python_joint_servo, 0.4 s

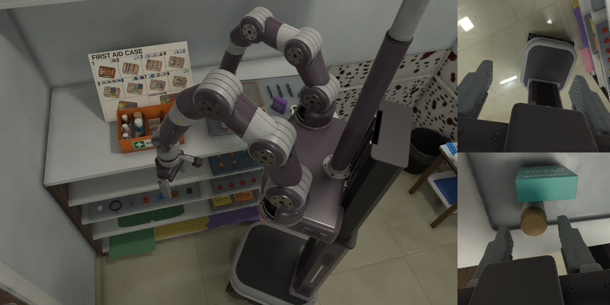R joints 13 34 40 88 1 19 42, 417 -272 93, -1 1 -100, -83 -56 1, 56. L joints -2 23 20 108 0 29 2, 419 179 212, 0 0 -100, 0 -100 0, 94. Torso joints 816. Base. Camera 49 685 1168, 21 -57 -80, -93 -37 2
right.servo_j([0.232, 0.591, 0.689, 1.542, 0.009, 0.334, 0.734])
right.gripper.move(0.056)
left.servo_j([-0.027, 0.405, 0.350, 1.884, -0.002, 0.503, 0.028])
left.gripper.move(0.094)
torso.move(0.816)
base.move(0.000, 0.000, 0.000)

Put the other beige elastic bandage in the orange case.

right.servo_j([0.235, 0.655, 0.706, 1.502, 0.016, 0.285, 0.715])
